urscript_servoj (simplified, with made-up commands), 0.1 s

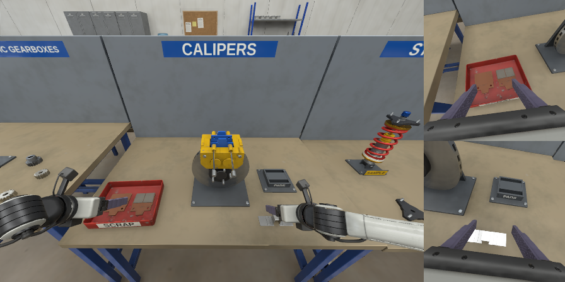R joints 64 64 -100 116 -157 54 82, 498 -292 799, 60 -2 -80, -4 -100 0, 100. L joints 33 78 -53 123 -142 51 55, 496 349 885, 64 -3 -77, -4 -100 0, 98. Torso joints 382. Base. Camera 158 -3 1368, 82 -3 -57, -3 -100 0
right: servoj([1.1141, 1.1113, -1.7407, 2.0237, -2.7471, 0.9426, 1.4322])
right: rq_move(57)
left: servoj([0.5740, 1.3654, -0.9317, 2.1445, -2.4743, 0.8968, 0.9550])
left: rq_move(59)
set_torso([0.382])
set_base([0.000, 0.000, 0.0000])

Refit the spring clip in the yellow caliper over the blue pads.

right: servoj([1.1051, 1.0820, -1.7751, 2.0618, -2.8070, 0.9924, 1.5057])
